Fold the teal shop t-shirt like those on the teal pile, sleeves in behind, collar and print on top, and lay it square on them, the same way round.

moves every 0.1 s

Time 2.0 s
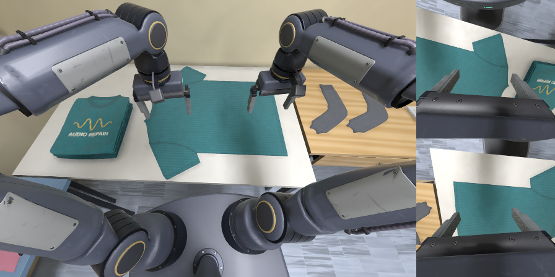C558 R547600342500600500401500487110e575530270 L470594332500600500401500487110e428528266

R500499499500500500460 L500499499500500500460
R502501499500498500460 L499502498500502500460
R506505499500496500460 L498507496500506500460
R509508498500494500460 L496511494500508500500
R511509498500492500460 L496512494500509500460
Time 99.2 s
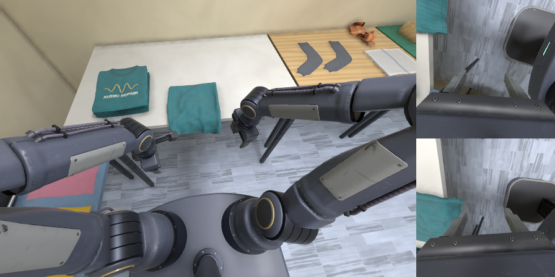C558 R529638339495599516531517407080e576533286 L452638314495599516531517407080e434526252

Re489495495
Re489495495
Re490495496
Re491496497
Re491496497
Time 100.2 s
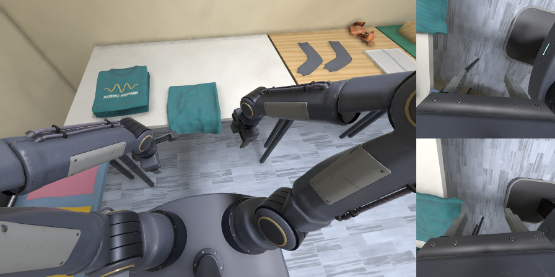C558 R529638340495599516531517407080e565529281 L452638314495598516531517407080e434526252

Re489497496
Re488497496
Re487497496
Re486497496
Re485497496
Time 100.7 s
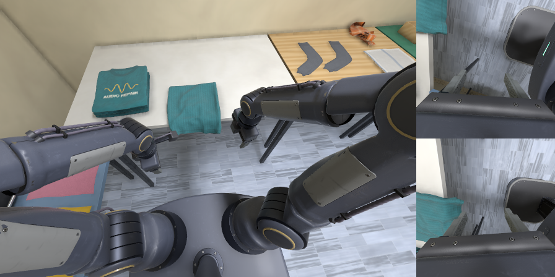C558 R529638340495599516531517407080e558527279 L452638314495599516531517407080e434526252

Re484497496
Re483498495
Re481498495
Re479498495
Re477499495
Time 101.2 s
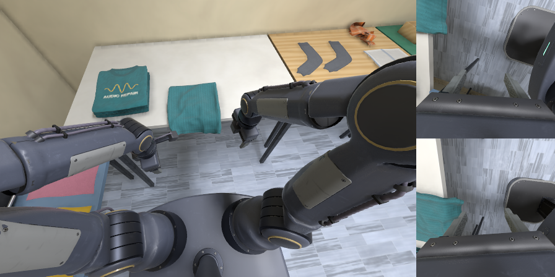C558 R529638340495599516531517407080e548526276 L452638314495598516531517407080e434526252

Re476500495
Re475501495
R500500500501500500528e477501495 L500499500500502500528
R501500501502501499500e483501497 L500500502500509500500
R501501503503502498500e489501498 L500501503501515500500
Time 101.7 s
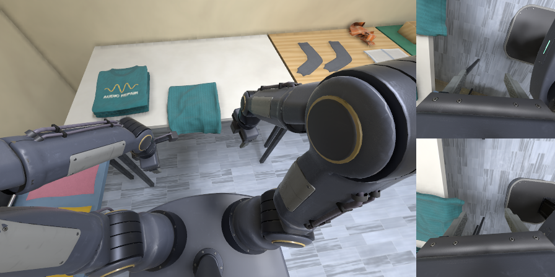C558 R529638340496598518531518407080e536526274 L452638314496599517525517405080e433526253

R501501504504502499500 L499501504500516501500
R501501504504501500500 L499501505500517502500
R501502505503501500500 L499501505500517503500
R500502505503502501500 L499501505500516503500
R500502505504502501500 L499501506500516503500
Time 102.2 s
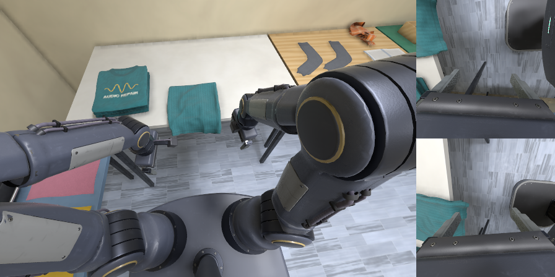C558 R529639343497597523528523407108e535526274 L451639317497598517497517402108e433526255

R501503505504502501500 L498502506499516503500
R500503505504501501500 L498502506499517503500
R500503505504501501500 L498502506500517503500
R500503505504502501500 L498502507500516503500
R500503506505502501500 L499503507500516503500
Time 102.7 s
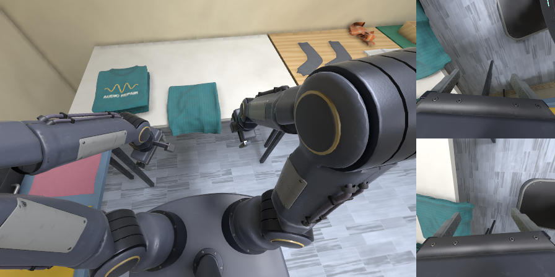C558 R529641346496595531524531408108e534527277 L450641321497598517462515409108e435526260

R501503506505501501500 L499503507500516503500
R501504506505501501500 L498503507500517503500
R500504506505502502500 L498503508500517502500
R499504506505501502500 L498504508499516502500
R500504507505501501500 L498504507499516503500
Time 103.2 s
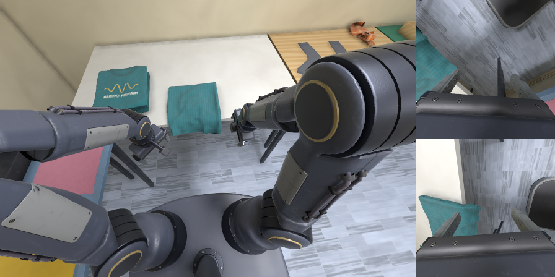C558 R529644350494591540521541411108e536527280 L449643326498599517435512425108e436527265

R501505507505502501500 L498504508500517503500
R500505506506502502500 L498504508500517503500
R500505506506501502500 L498505508500516503500
R500505506506501501500 L498505508500516503500
R500506506506501501500 L498506508500517503500
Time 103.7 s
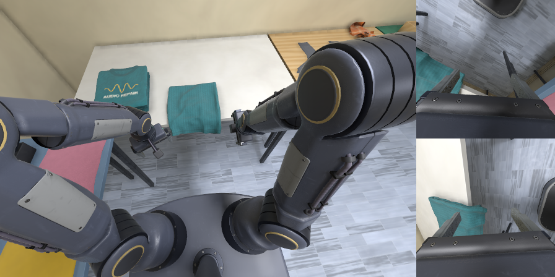C558 R529647354493586550518550415108e538528286 L448646331498599517414507450108e436528272

R500506506506501502500 L498506508500517503500
R500505507506501502500 L498506508500516503500
R500505506506501502500 L498506508500516503500
R500506506506501502500 L498506508500516503500
R500506506506502502500e505507518 L498506509502516503500
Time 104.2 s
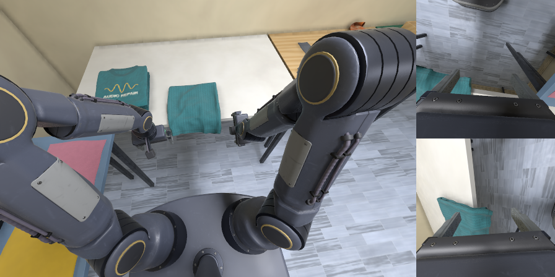C558 R529650358492580559514559421108e543531295 L447649335498598517403502477108e436530278

R499506506506502502500e504508519 L498507509504516504500
R499506506506501502500 L498507509506516505500
R500506506506501501500 L498507510508516505500
R500507505506500501500 L498506510509516505500
R499507505506500501500 L498507509508516506500
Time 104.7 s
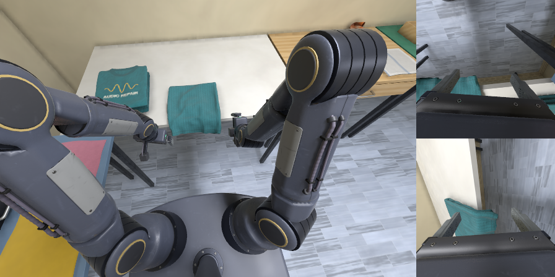C558 R529654362491573568510568428108e543536306 L445653341496596528400494508108e438532283

R500506506506500501500 L498507510508516507500
R499506506507500501500 L498507510508516508500
R500506505507500501500 L498507508508515508500
R499507505506500501500 L498507509509515509500
R500506506506500501500 L499507509508514509500
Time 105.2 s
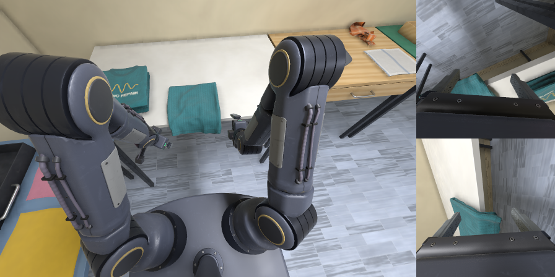C558 R528658366490563577509577437108e540543316 L444658347494589545411475537108e458535289

R500506505506500501500 L499507508508514509500
R499506504506500501500 L498507508508515510500
R499506504506500501500 L498506508508514511500
R500506505506500500500 L498506508508513511500
R499506505506500500500 L498506508508513511500
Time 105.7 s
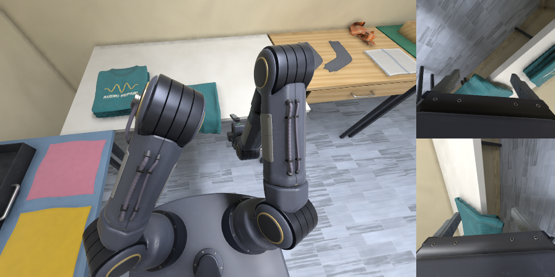C558 R528662369489554583507584446108e536552325 L443662352492580560431452554108e487551296

R499505504506500501500 L498506507508513512500
R500505504505500501500 L498506507508513512500
R499505504505500501500 L499506507507512512500
R499505503506500501500 L498507506507512513500
R499505503505500500500 L499506506508511514500
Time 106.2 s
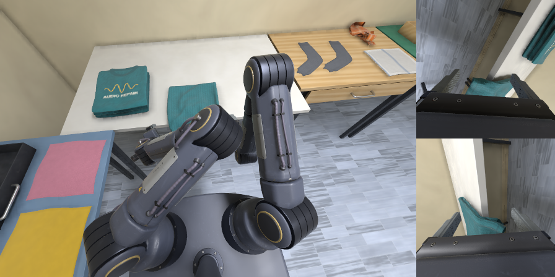C558 R528665371488546588506589454108e533562332 L443665356490570571455433560108e504573300

R499505503505500500500e501517511 L499506505508511514500
R499505503505500501500e506518512 L499505505507511514500
R500505503505500501500e505517511 L498505505507509513500
R499504503505500500500e502516509 L498505505508507511500
R499504502504500500500e499514507 L499505505508505509500
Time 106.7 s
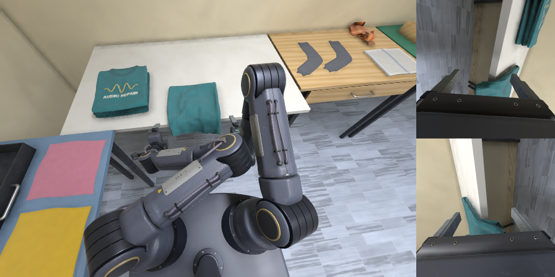C558 R527669373488537592505593464108e534571338 L442669360489555583489416554108e515598298

R500504502504500501500e499513507 L499504504508502505500
R500504502504500501500e498514506 L499503504509500502500e501520500
R499503502504500500500 L499503504509500501500e499515503
R499503502504500500500 L499503503509500501500e498514504
R499503501503500500500e499507503 L499503503509500501500e497514504
